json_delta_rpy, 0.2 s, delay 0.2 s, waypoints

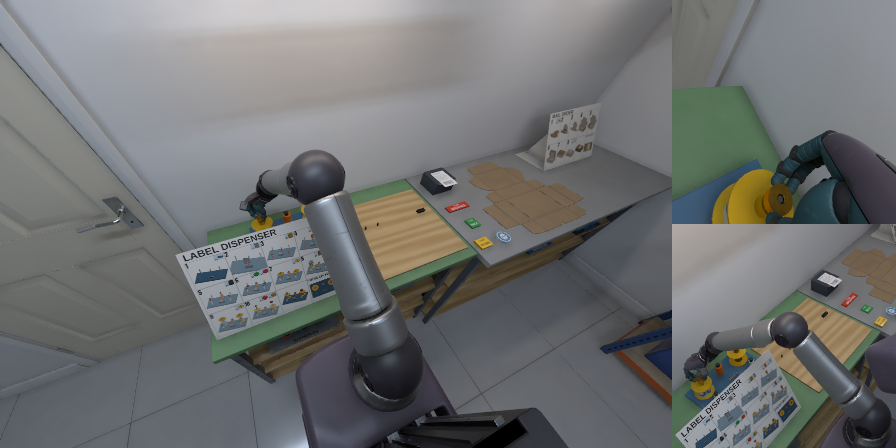R 696 174 120, -1 0 -100, 83 56 -1, 22, tips 13 27 124, 24 64 125, 5 64 125, -10 41 57, -22 41 52. Base. Camera 16 124 764, 62 -25 -75, -37 -93 0

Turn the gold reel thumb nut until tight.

{"arm": {"position": {"x": -0.4, "y": -0.4, "z": -0.8}, "rotation": {"roll": -0.3, "pitch": -0.3, "yaw": -42.9}, "grip": 0.07, "thumb": {"thumb_x": 3.6, "thumb_y": 17.4, "thumb_z": -4.3}, "index": {"index_x": -1.0, "index_y": -9.7, "index_z": -3.0}, "middle": {"middle_x": -0.1, "middle_y": -8.2, "middle_z": -3.1}, "ring": {"ring_x": -0.9, "ring_y": 1.6, "ring_z": -1.4}, "little": {"little_x": -0.1, "little_y": 1.3, "little_z": -1.1}}, "base": {"forward": 0.6, "left": 0.2, "turn_left": 0.0}}
